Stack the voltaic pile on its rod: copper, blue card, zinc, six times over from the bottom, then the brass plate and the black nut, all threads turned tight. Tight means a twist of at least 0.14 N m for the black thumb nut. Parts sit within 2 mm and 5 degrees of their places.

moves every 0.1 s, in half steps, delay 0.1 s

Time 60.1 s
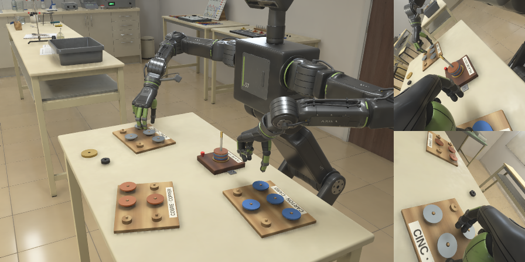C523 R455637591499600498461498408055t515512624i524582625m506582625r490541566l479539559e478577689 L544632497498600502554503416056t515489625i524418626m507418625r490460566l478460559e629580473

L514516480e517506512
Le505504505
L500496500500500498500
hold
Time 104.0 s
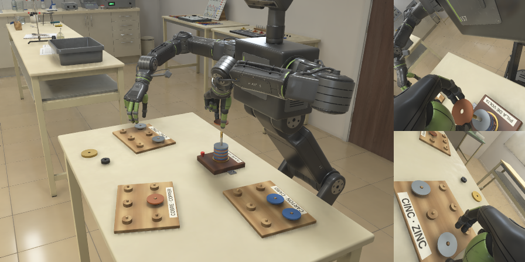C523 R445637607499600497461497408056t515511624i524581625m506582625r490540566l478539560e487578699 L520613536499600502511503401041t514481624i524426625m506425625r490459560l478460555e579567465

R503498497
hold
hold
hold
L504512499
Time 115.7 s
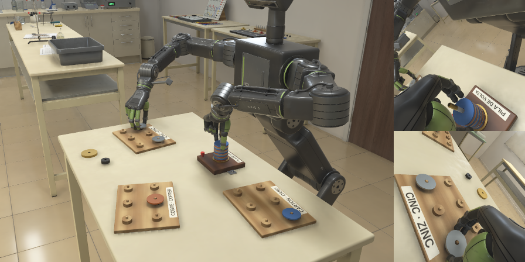C523 R446644607499600497461497408043t515517624i524575625m506575625r490540566l478539560e485580698 L520631535500600503512503401055t515489625i524418625m506419626r491459565l479461559e578575465

R502494501t500505500i500497500r500500497l501500497 L501432496i500502500
R504486501m500498500r500500497l500500498 L495420489500496500500
R504472499l500500498 L476436469500490500500
R507462494i499497500m500497500r500501498l500501498 L457466445500484500500
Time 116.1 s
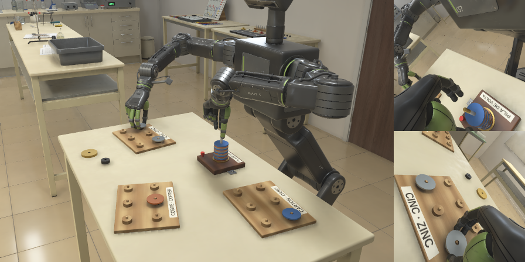C523 R446643607499600497461497408041t515518624i524574625m506574625r490540563l479539557e486580698 L519618534499600503513503401055t515488625i524418625m506418625r491459566l479461560e580569465

R523458478t500505499i499496499 L446494431500478500500
R543460458i499497499e488484484 L440512426500476500500e498506499
R560464444t500504500i500498500 L440522424500476500500e490506500
R570466433t501503500m500498500r500500501l500500501 L440528426500476500500e486506501
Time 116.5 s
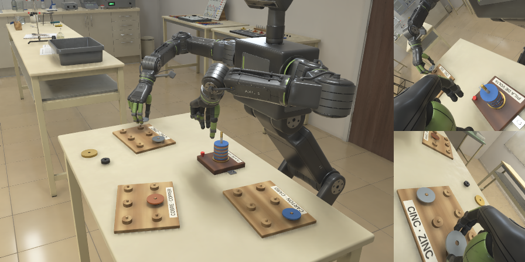C523 R451635602499600497461497408041t515518624i524573625m506574625r490541561l479540555e485577697 L508615520499600503528503404055t515488625i524418625m506418625r491459566l479461560e580569465

R577470429t501504500 L443534428500474500500
R577470429 L443534428498474500500
R575470430t500503499m500499499 L441534428499476502500
R577470429r500500501l500499501e454472423 L441534428500476502500
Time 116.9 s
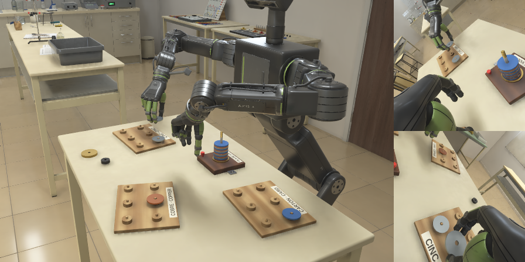C523 R466629588499600498461498408041t515518625i524574626m506574626r490541562l478540556e477574688 L495623503500600503546503411055t515488625i524418625m506418625r491459566l479461560e576572465

R577470429t500502500i500499500 L443536430500474500500
R577470429500500498500m500499500r500500502l501499501 L443534430498474500500e461514510
R577470429t500505500i500498500m500498500r500500501 L442534432499476502500e458514513
R576470432498500499500r500500499 L445532437500478502500e454514515
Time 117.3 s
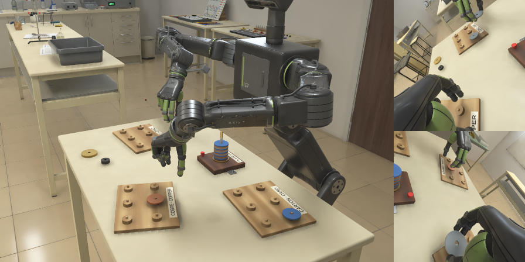C523 R483623572499600498461498408042t515517625i524574626m506574625r490540563l479539557e467568668 L482631487499600503562503422055t515488625i524418625m506418625r491459566l479461560e568576467

R578470431t500504499 L456526449500482500500e461516516
R578470431t500503499r499500499 L470516464498486500500
R578474431r499500501 L485508483
R578476433t500502500m500499500
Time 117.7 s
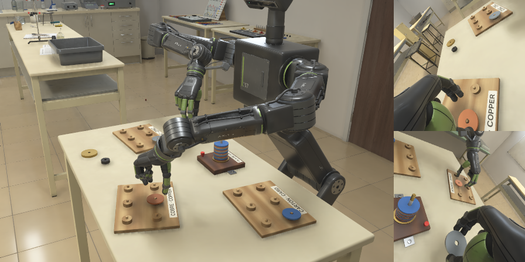C523 R499617557499600498461497408041t515518624i524574626m506574626r490540562l479539557e464561643 L472637475499600502572503431055t515488625i524418625m506418625r491459566l479461560e560579470

R578480433r500500501l500500501e525472385
R574486434r500500501e533476391
R559490448
R541494467t500502500r500500501
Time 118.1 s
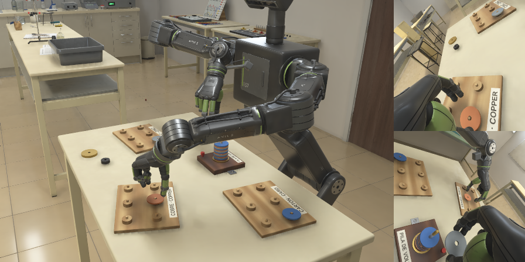C523 R516613542499600498461498408042t515517625i524573626m506574626r490540564l479539558e469555617 L472637474498600502573503431055t515488625i524418625m506418625r491459566l479461560e559579470

R521496485
R506498499
Rl500500501
hold
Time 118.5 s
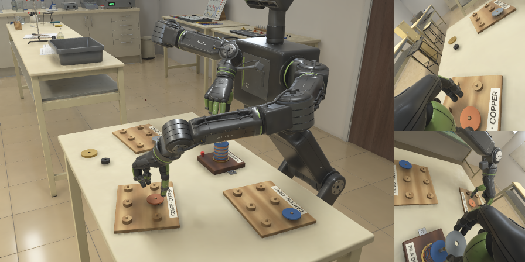C523 R522613537499600498461497408042t515517625i524573626m506574626r490540564l479539558e472554609 L471637474498600502573503431055t515488625i524418625m506418625r491459566l479461560e559579470

hold
hold
R501498504 L503496503
R500498506
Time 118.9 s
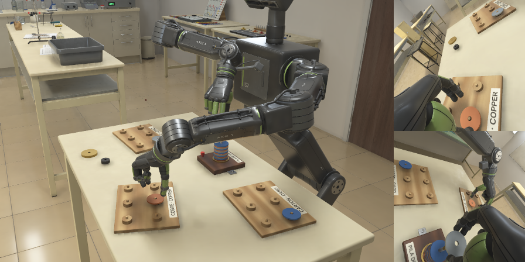C523 R521613537499600498461497408042t515517625i524573626m506574626r490540565l478539559e472554610 L471637474498600502573503431055t515488625i524418625m506418625r491459566l479461560e559579470

Rr500500501
L501496504
hold
hold
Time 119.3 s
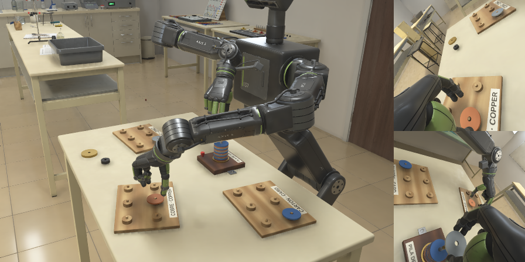C523 R521613537499600497461497408042t515517625i524573626m506574626r490540565l478539559e472555610 L472637474498600502573503431055t515488625i524418625m506418625r491459566l479461560e559579470

R504514501
R504528499
R504528499
R502522501
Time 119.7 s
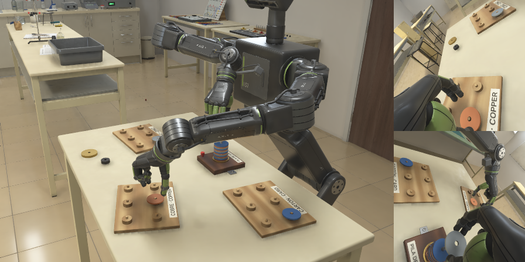C523 R522617537499600498461497408042t515517625i524573626m506574626r490540565l478539559e472557609 L472637474498600502573503431055t515488625i524418625m506418625r491459566l479461560e560579470

R499516502
R497510503
R499504502
R500502502
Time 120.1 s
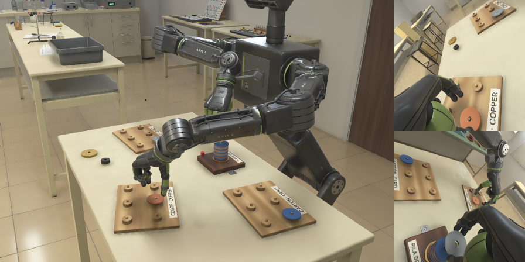C523 R521620537499600497461497408042t515517625i524573626m506574626r490540565l478539559e471559608 L472637474498600502573503431055t515488625i524418625m506418625r491459566l479461560e560579470

R500500502
hold
Ri499499500
hold
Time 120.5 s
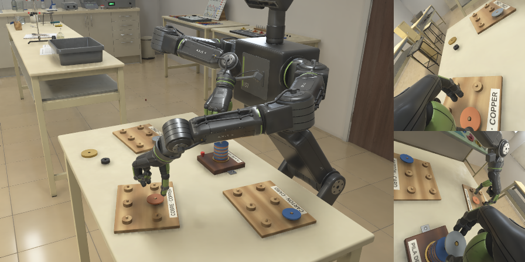C523 R521621537499600498461497408042t515517625i524573626m506573626r490540565l478539559e471560608 L472637474498600502573503431055t515488625i524418625m506418625r491459566l479461560e560579470

R500500502 L500500502
R500516502 L501512498
R500532502 L504526493
R500538502e500518492 L504532493
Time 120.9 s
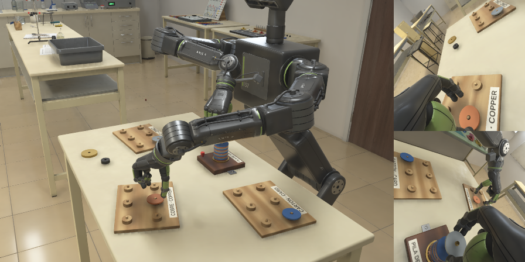C523 R521623537499600498461497408042t515517625i523573626m506573626r490540565l478539559e471561607 L472639474498600502573503431055t515488625i524418625m506418625r491459566l479461560e559579470

R500536502t500502500 L503528495t500496500i500505500m500505500
R500524502t500501500i500501500 L502518500
Rt500496500i500506500m500504500 L501506504t500496500i500505500m500505500
R501504506t500494500i500508500m500507500 Lt500496500i500504500m500504500
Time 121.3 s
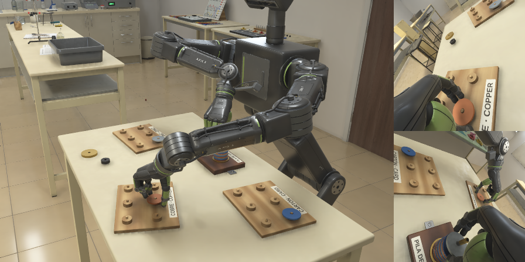C523 R521629536499600497461497408041t515517625i523573626m506573626r490540565l478539559e471564606 L472645472498600502573503431048t515485625i524422625m506423625r491459566l479461560e559583470

R501500504t500491500i500509500m500508500 Lt500499500i500501500m500501500
R500480502t500492500i500505500 Lt500495499i500503500m500503499r500500498l500500498
R500454502t500499500 Lt500495499r500500497l500500497
R493430506t500502500r500500501 L502492501t500495499i500503500m500504499
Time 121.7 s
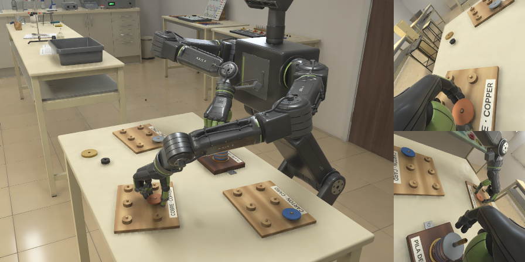C523 R521627536499600498461497408058t515509625i523582626m506581626r490540565l478539559e471564606 L472645472498600502573503431042t515482625i524425625m506425625r491459565l479461559e559583470

R482422509l501500501 L503484503r499500497l501500498
R451442512500502500500 L501472506t500495500r499500497l500499498
R419472516502504500500t500501500e480492567 L504460509500502500500
R401496518502504500500e475508574 L518454524500508500500r500499498
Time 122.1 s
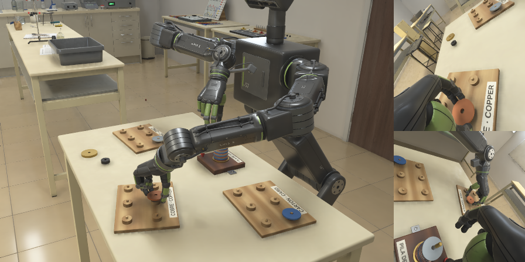C523 R514614538499600498460497408056t515511625i523582626m506582626r490540566l479539560e470557614 L472641473498600502572503431041t515482625i524426626m506426625r490459561l479461556e559582470

R400510519500504500500i500499500e477522572 L534454545500514500500
R402520520500504500500e481528564 L550454562500520500500t500497499m500502500r500499500e542472486
R404524520500504500500 L561456573500524500500r500500501e546474487
R403524518500506500500 L564458577500524500500t500498499i500501499m500501500r500500502l501500501e545478489
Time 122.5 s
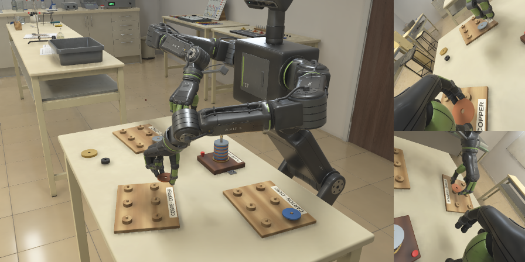C523 R491617541500600499457499410055t515511625i523582626m506582626r490540566l479539560e465560630 L480632483498600502564503423041t515482625i524426626m506426625r490459560l478460555e566576468

R404528520 L563460579500526500500i500501500r500501502
R402528520500504502500 L563460581500526500500t500495500i500502500m500502500
R400528519500506502500 L563458581500526498500r500500499
R403526518500506500500e498518525 L561460580500526498500t500494499m500503499l500500499e520482497
